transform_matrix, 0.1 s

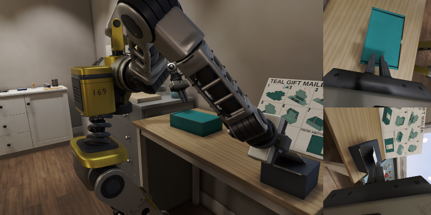R 270 -516 136, 84 10 -53, 53 5 85, 0. L 480 150 136, 5 -53 -85, -100 -9 0, 12. Base. Camera -278 -805 386, 52 83 -23, 84 -54 -4
right matrix: -0.111 0.526 0.843 0.270 0.994 0.054 0.097 -0.516 0.005 0.849 -0.529 0.136; gripper: 0.000
left matrix: 0.075 -0.996 0.048 0.480 -0.845 -0.089 -0.528 0.150 0.530 -0.001 -0.848 0.136; gripper: 0.012
base: 0.000 0.000 0.000

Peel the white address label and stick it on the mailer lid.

right matrix: -0.112 0.524 0.844 0.272 0.994 0.054 0.098 -0.516 0.006 0.850 -0.527 0.166
